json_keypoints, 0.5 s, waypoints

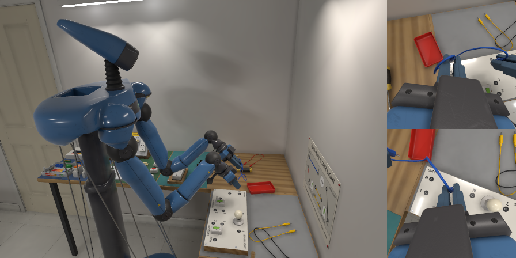R 556 7 160, 55 19 -81, 31 -95 -1, 10. L 596 127 203, 66 -32 -68, -53 -84 -11, 10. Base. Camera 332 -1032 888, 2 93 -36, 100 -4 -6
{"right": {"points": [490.7, -15.7, 257.2, 551.7, 21.8, 159.8, 561.1, -6.8, 159.3]}, "left": {"points": [516.7, 165.5, 284.7, 587.7, 114.3, 201.2, 603.6, 139.6, 204.6]}, "base": [0.0, 0.0, 0.000]}

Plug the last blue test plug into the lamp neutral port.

{"right": {"points": [471.3, -55.8, 248.0, 536.1, -30.1, 149.8, 540.8, -49.6, 149.8]}, "left": {"points": [514.1, 147.3, 195.8, 576.5, 102.5, 103.1, 586.0, 120.2, 103.1]}, "base": [-0.1, 0.0, 0.000]}
